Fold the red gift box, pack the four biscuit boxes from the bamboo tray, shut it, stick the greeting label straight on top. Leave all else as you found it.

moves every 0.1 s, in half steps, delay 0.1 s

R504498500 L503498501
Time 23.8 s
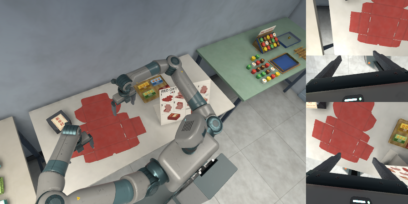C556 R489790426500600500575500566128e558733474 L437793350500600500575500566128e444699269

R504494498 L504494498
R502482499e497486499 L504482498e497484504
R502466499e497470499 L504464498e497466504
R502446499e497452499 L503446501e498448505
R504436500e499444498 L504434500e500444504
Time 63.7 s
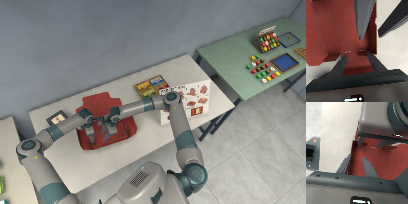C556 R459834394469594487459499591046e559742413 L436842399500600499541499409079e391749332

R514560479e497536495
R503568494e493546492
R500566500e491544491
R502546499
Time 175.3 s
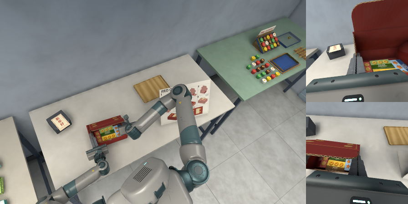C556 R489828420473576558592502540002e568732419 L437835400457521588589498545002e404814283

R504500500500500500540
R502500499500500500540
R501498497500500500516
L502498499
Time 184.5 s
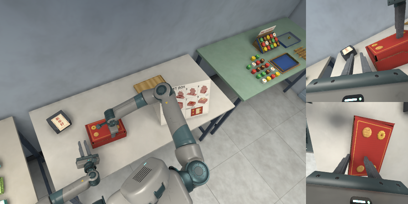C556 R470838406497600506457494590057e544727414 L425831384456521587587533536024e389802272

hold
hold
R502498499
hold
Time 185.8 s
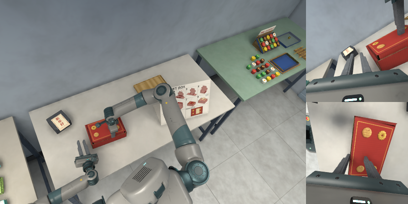C556 R470838406498600503457497590057e544727414 L424831384457521588586537534024e388802272

R507514492472500486500 L465506519479510541500
R506514494466500484500 L463504520479512541500e472462520
R504512495473500487500 L463504520478512544500
L461502521478512544500
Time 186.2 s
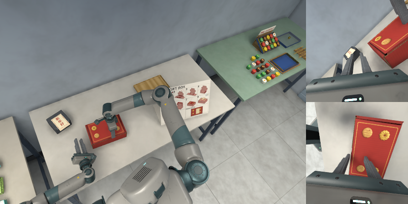C556 R471840405506599489457513589057e542733414 L418832387457521588578558524024e385798274

L463502520478512544500
L463502520477510542500
L463504520477510542500
L463504520478510544500e482466521
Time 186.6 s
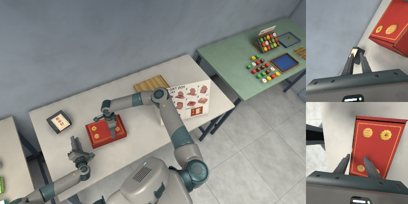C556 R471840405508598482457520588057e542736413 L411833391457522588561578510024e381792277

L461506521480512543500
L461506521480512543500
L458508527477512542500
L455512535479510541500
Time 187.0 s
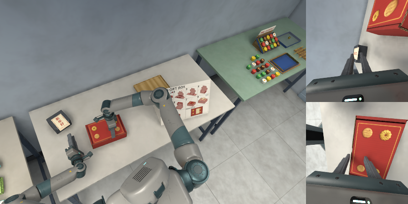C556 R471840405508598482457519588057e542736413 L404834395457522588540592496024e378786280

L452524558483508532500e500484543
L453534573489506522500e511494553
L467526561
L483514532496500505500
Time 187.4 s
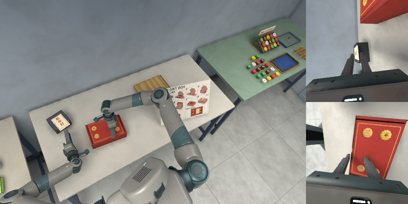C556 R471840405508598483457519588057e542736413 L396838403457523588520597485024e378783285

L497502506498500501500
hold
hold
L492500511
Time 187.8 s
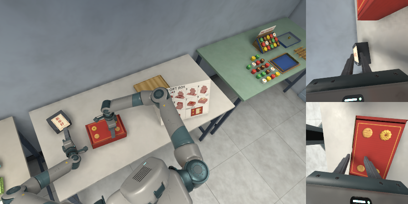C556 R471840405508598483457519588057e542736413 L393840407457523587518597483024e378783288

L482504521
L474504532
L473506530
L482504521
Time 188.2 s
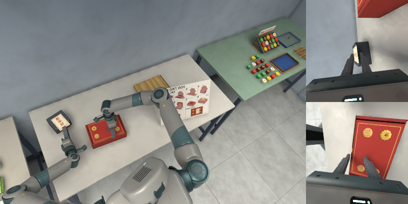C556 R471840405508598483457519588057e542736413 L391840410457523587518597483024e379783289

hold
hold
hold
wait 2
R505464502500500500473 L502496499500500500476
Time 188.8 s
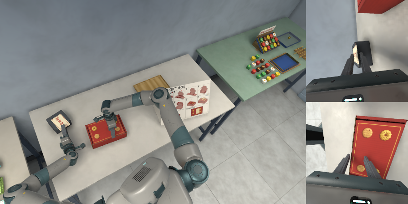C556 R471840405508598483457519588057e542736413 L388841413457523587518597483024e379783290

R510430510503500501500e513456507 L502494499
R524420540506500503500e535442511 L502482499
R538438570513500507500e551450514 L504472498
R551466595515500508500e560470515 L506438499e480466502
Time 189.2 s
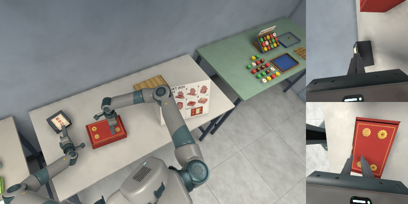C556 R472832407508598484457518589030e544729414 L388840413457523588517597484000e379783290

R557478606518500508500e565478515 L518406499500502500500e475454500
R560484606521500509500 L553406492501506502500e480460502
R557486601521500509500 L587434485501512502500e495484507
R539490572 L616468478501516502500e509508513
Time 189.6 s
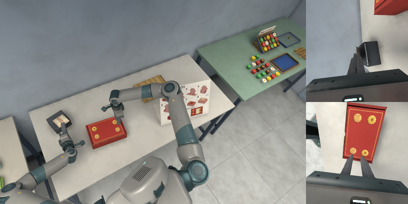C556 R480827424503600494457507590030e556724417 L390828413458523588518597483000e375776290

L627486479503516501500e518524517
R506498511503500501500 L634496478503518501500e523530522
L633496476503518501500e528534526
L632496474503518501500e530534527
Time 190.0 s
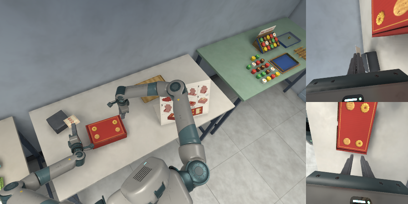C556 R485826434500600499456500590030e561723418 L411824410466522591515597482000e377779292

L634496475503518501500e534536529
L634498475503518501500e538538532
L635498477501518502500e541540534
L634502480501518502500e546542539
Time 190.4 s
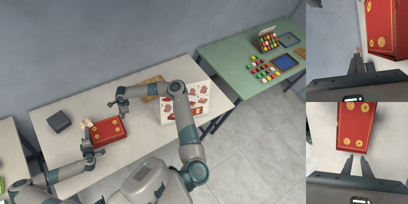C556 R485826433500600500457500590030e561723418 L433824406476521595513597482000e382785296

L633502490503518501500e552540545
L630508509503518501500e559538555
L622514525503518501500e563532557
L586512524
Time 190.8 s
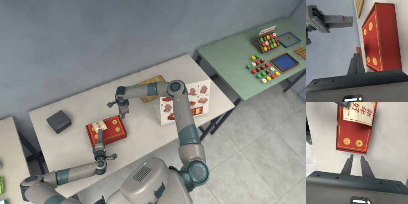C556 R485826433500600500457500590030e561723418 L456824404486520597510598481000e391792304

L544506515
hold
hold
hold
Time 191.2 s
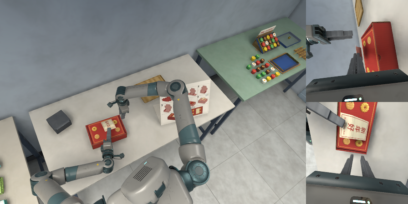C556 R485826434500600500457500590030e561723418 L467826408491519598509598481000e397795309

hold
hold
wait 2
L498496496
hold
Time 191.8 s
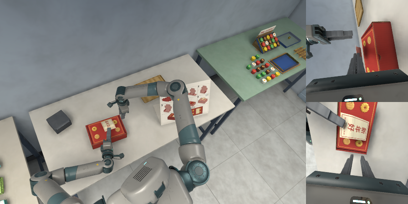C556 R485826434500600500457500590030e561723418 L466826408491519598509598481000e397795309

hold
L502498499
hold
L503498496
L505498493500502500500
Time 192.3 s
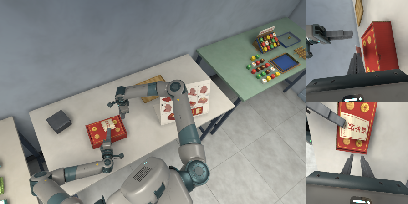C556 R485826433500600500457500590030e561723418 L466826408491519598509598481000e396795309

L506506490
L505520493
R480500488 L503532494
R445506470 L503536494
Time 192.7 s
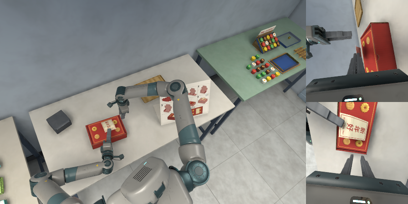C556 R485826433500600500457500590030e561723418 L467828407492519598509598481000e397795308

R409512454 L503536494
R390516443e393524478 L504534491e508512498
R396532447 L503532489
R420558457 L503526489
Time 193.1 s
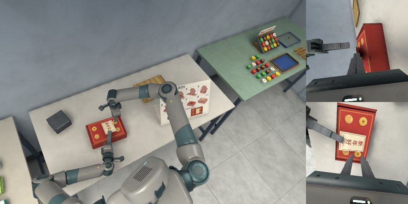C556 R471829426500600500457500590030e550726416 L467834406492519598509598481000e398798306

R453574471 L503520494
R479570486501502502500
R495548496
L504498498
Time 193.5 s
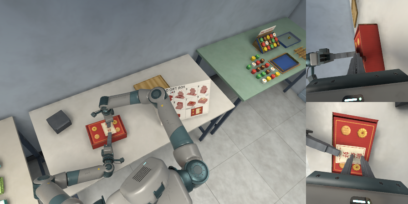C556 R462840422500600500457500590030e538734412 L468838405492519598509598481000e399800306

hold
hold
hold
hold
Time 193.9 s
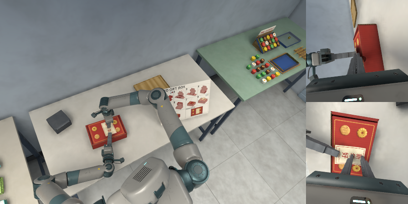C556 R462841422500600500457500590030e538736412 L468838405492520598509598480000e399800306

hold
L502488499503500501524
R501504497 L502482499
R502482499e496484500 L501484497
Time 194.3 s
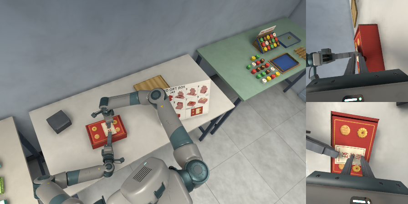C556 R462841422500600500457500590030e538736412 L468836405491519598509598481024e399800306

R502462499e501472502 L502496492
R502458499 L503494467
R504470491 L500490436e483500468
R522486456 L470486419e457486446
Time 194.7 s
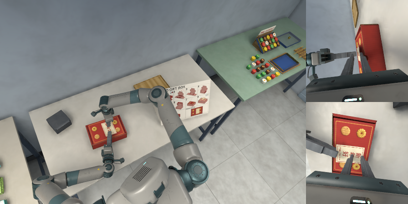C556 R462837422500600500457500591030e538731413 L468835401492520598509598481024e398800304

R535494422 L430486422e432466430
R539508420 L396486433e417450418
R528520442 L382484446e412436413
R514530472 L379484452e416430411
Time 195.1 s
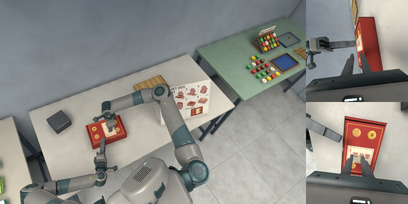C556 R467837410500600501457499590030e542728414 L454833389492519598509598481024e386793291

R508534489 L379484456e424426409
R504526495 L379484456e432424407
R504506498 L378482455e439420408
R507462501 L378482455
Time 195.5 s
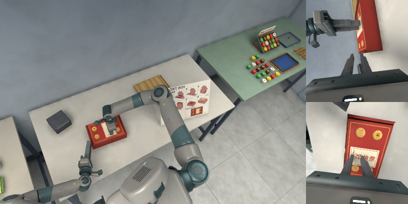C556 R468842409500600500457500591030e541731414 L433831381492520598509598481024e374780275

R516422505 L384484458
R544406519 L418488469
R573418531
R601442543e596458518
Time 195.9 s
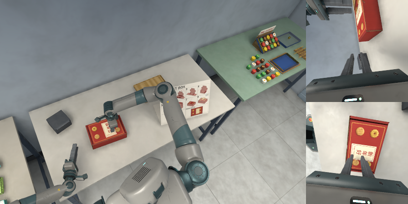C556 R471831411500600501457499590030e546725415 L417829375492519598509598481024e368771263

R613456550e606464515
R616462551e610468511
R615464549e606476507
R614464547e607478501
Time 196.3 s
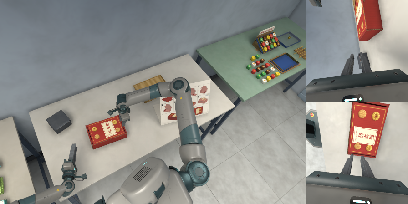C556 R492822420499600500457499590030e569716418 L417829375492519598509598481024e368771262

R609466546e603480497
R579476532
R541486517
hold
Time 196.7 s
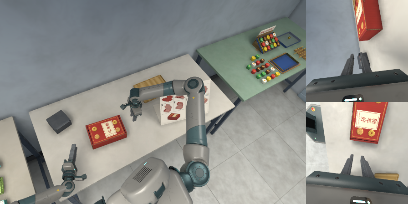C556 R506818427499600500457499590030e582714418 L417829375492519598509598481024e368771262

hold
hold
hold
hold
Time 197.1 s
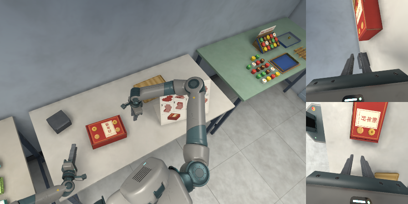C556 R506818427500600500457500590030e583713418 L417829375492519598509598481024e368771262

hold
L504498498
hold
hold
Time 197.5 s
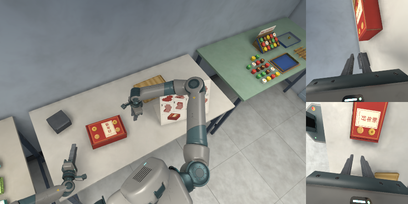C556 R506818427500600500457500590030e583713418 L417829375492519598509598481024e368771262

hold
hold
hold
hold
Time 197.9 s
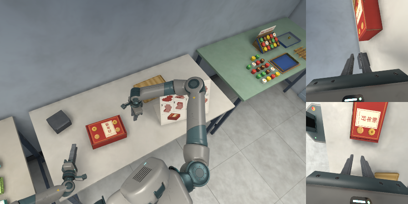C556 R506818427500600500457500590030e583713418 L417829375492519598509598481024e368771262

done
